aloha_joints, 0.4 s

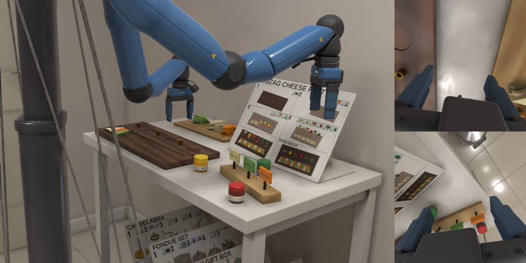R joints -16 47 69 0 -115 16, 648 -50 241, 0 0 -100, 0 -100 0, 94. L joints 57 12 96 0 -108 57, 308 573 74, -1 0 -100, 91 41 0, 85. Torso joints 782. Base. Camera 131 -1271 520, 13 96 -26, 99 -13 2
[0.999, 0.205, 1.669, -0.006, -1.876, 0.998, 0.90, -0.284, 0.812, 1.199, -0.001, -2.010, 0.284, 1.00, 0.782, 0.000, 0.000, 0.000]

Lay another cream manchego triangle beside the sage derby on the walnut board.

[0.823, 0.462, 1.338, 0.000, -1.793, 1.126, 0.90, -0.284, 0.811, 1.201, 0.000, -2.011, 0.284, 1.00, 0.782, 0.000, 0.000, 0.000]
